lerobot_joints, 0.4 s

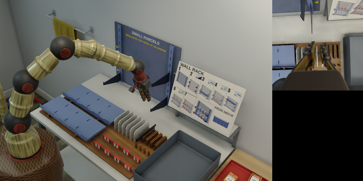R joints 0 20 24 79 13 39 -33, 752 45 273, 30 14 -94, 41 -91 -1, 14. Torso joints 258. Camera 93 -1260 1425, 33 73 -60, 91 -41 1
{"j1.pos": -0.3, "j2.pos": 20.3, "j3.pos": 23.6, "j4.pos": 79.5, "j5.pos": 13.1, "j6.pos": 39.1, "j7.pos": -32.7, "grip.pos": 11, "t1.pos": 258.0}

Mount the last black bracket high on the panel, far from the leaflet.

{"j1.pos": 4.3, "j2.pos": 22.0, "j3.pos": 28.9, "j4.pos": 82.0, "j5.pos": 18.6, "j6.pos": 30.9, "j7.pos": -43.1, "grip.pos": 11, "t1.pos": 258.0}
